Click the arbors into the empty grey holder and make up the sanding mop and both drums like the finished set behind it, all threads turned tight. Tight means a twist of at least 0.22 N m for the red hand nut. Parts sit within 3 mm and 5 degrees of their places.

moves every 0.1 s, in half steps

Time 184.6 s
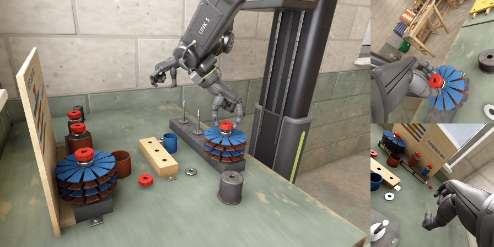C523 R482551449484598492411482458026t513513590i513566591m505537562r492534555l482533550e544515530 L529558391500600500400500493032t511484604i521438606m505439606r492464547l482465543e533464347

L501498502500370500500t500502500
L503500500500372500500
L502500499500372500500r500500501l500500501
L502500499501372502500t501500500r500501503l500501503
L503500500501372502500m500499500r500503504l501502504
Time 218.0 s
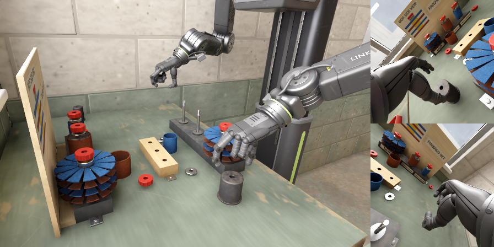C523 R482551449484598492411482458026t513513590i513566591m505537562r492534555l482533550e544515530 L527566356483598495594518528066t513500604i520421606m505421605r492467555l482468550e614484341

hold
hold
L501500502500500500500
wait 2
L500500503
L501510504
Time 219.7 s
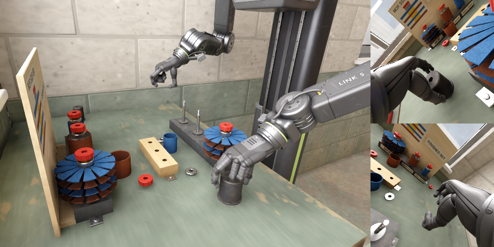C523 R482551449484598492411482458026t513513590i513566591m505537562r492534555l482533550e544515530 L527578355482598494593519531066t513500604i520421606m505421605r492467555l482468550e613493347

hold
Lt499497500i500501500m500503500
Lt499494500i500503500m500505500
Li500503500m500505500
Lt500495500i500503500m500505500
Lt500495500i500503500m500505500
Lt500495500i500503500m500505500
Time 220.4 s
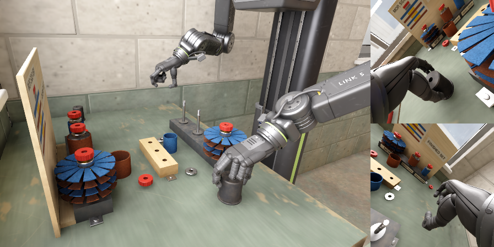C523 R482551449484598492411482458026t513513590i513566591m505537562r492534555l482533550e544515530 L527578355482598494593519531054t512493604i520425606m505428605r492467555l482468550e613493347

Lt500495500i500503500m500505500
Lt500496500i500504500m500505500
Lt500501500m501500500
Li500504500
L501500502i500504500
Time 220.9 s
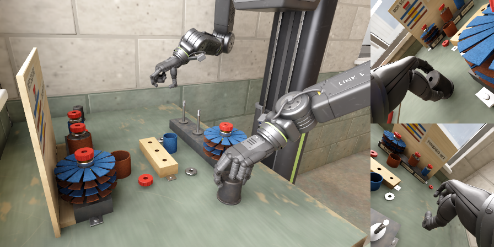C523 R482551449484598492411482458026t513513590i513566591m505537562r492534555l482533550e544515530 L527578355482598494593519531048t512492604i520431606m506431605r492467555l482468550e613493347

Li500504500
Li500505500m499500500
Lt500494500i500502500m499503500
Lt501488499i500504499m499506499r500499498l500500498
Lt501483498i500506499m500508498r500500497
L501496502i499507499
L500484503t501484498i499509499m500508498r500500498l501500498
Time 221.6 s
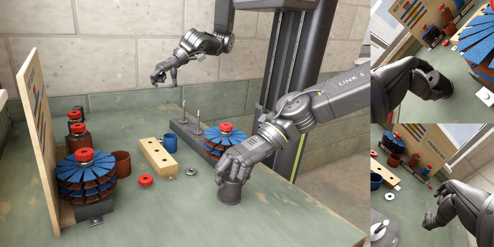C523 R482551449484598492411482458026t513513590i513566591m505537562r492534555l482533550e544515530 L527578355482598494593519531044t512490604i520433605m505433605r492466553l482467548e613493347

L500466503500502500500r500500498
L499440508500510500500i499509499r500500498l501500498
L497416515500518500500r500500498l500500498
L493398535500528500500
L487390553500532500500m500507499r500500498l500500498
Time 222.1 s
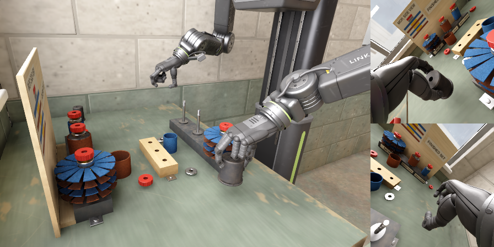C523 R482551449484598492411482458026t513513590i513566591m505537562r492534555l482533550e544515530 L527564358482598496596519522044t512490604i520433605m505433605r492467550l483467545e614483341

L484396577500536500500
L480406593500538500500
L477420609501538502500
L477430614501538502500r499499499l500499499
L475440621501538502500e457530499
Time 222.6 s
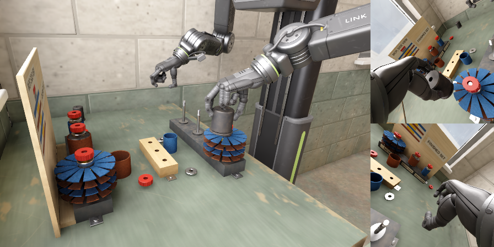C523 R482551449484598492411482458026t513513590i513566591m505537562r492534555l482533550e544515530 L523546376481598500598519498044t512490604i520434605m505433605r492467548l483467544e610478336

L473448623500538500500
L471464627500538500500
L471482630502538499500
L473508628502538499500r500499499l500499500
L475528621501538502500
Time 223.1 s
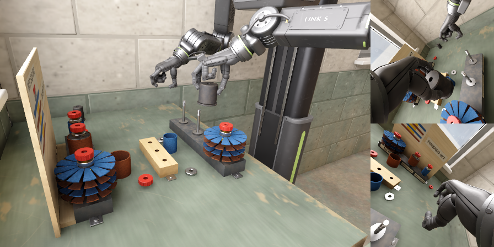C523 R482551449484598492411482458026t513513590i513566591m505537562r492534555l482533550e544515530 L516538406483598506593518467044t512490604i520434605m505433605r491466547l482466543e596492341

L478542600501532502500
L484542577501526502500
L491528545
L498514520
L502504506500502500500
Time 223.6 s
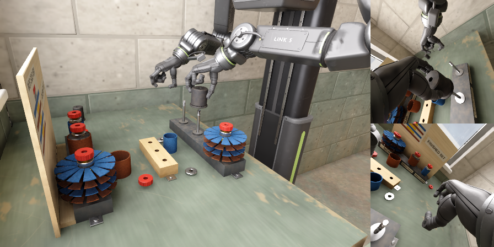C523 R482551449484598492411482458026t513513590i513566591m505537562r492534555l482533550e544515530 L512546422483598509585519452044t512490604i520434605m505433605r492465547l482466543e587501348

L503500500
hold
hold
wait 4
L503502503500500497500
L503508503499500496500
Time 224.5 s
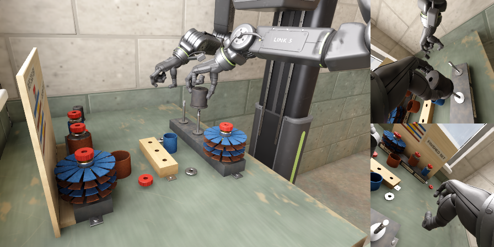C523 R482551449484598492411482458026t513513590i513566591m505537562r492534555l482533550e544515530 L513546421483598509585519451044t512490604i520434605m505433605r492465547l482466543e587501348

L501512502
L503512500
L503512500
L503514500
L501518502e497502500
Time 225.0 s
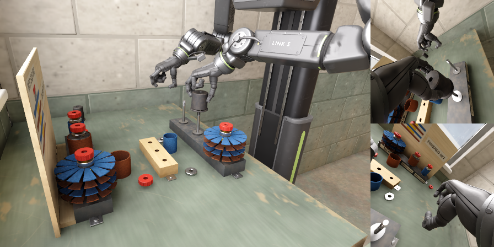C523 R482551449484598492411482458026t513513590i513566591m505537562r492534555l482533550e544515530 L513549422485599509585517451044t512490604i520434605m505433605r492465547l482466543e587502348

L501524502
L501536502
L501546502
L503556500
L503560500
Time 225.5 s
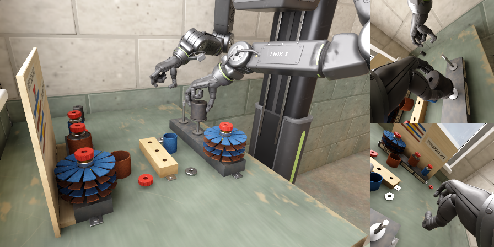C523 R482551449484598492411482458026t513513590i513566591m505537562r492534555l482533550e544515530 L513558422485599509585517451044t512490604i520434605m505434605r492465547l482466543e587504350

L503556500
L501544502
L501530502
L501520502
hold
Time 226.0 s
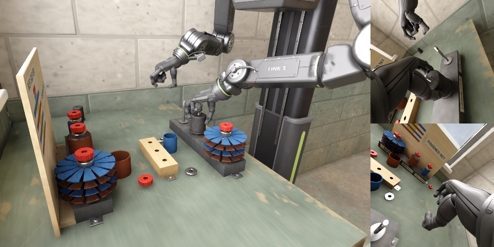C523 R482551449484598492411482458026t513513590i513566591m505537562r492534555l482533550e544515530 L513567422485599509585517451044t512490604i520434605m505434605r492465547l482466543e588506354

L501504502
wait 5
L503498500
hold
hold
hold
L503486500t501492499i500504499m500504499r500499500
